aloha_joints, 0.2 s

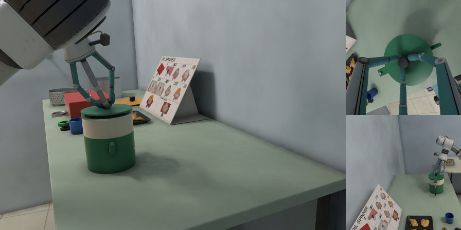R joints 148 40 -88 119 -73 86 60, 496 -26 181, 37 16 -91, -84 -35 -41, 24, tips 0 -18 198, 16 9 198, -17 9 199. Torso joints 110. Base. Camera 350 -849 342, 37 90 -24, 92 -40 -4
[2.583, 0.693, -1.528, 2.086, -1.270, 1.497, 1.043, 0.14, 0.000, -0.018, 0.198, 0.016, 0.009, 0.198, -0.017, 0.009, 0.199, 0.110, 0.000, 0.000, 0.000]

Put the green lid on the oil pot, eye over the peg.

[2.581, 0.694, -1.545, 2.099, -1.280, 1.479, 1.050, 0.05, 0.000, -0.014, 0.197, 0.001, 0.005, 0.193, -0.001, 0.004, 0.194, 0.110, 0.000, 0.000, 0.000]
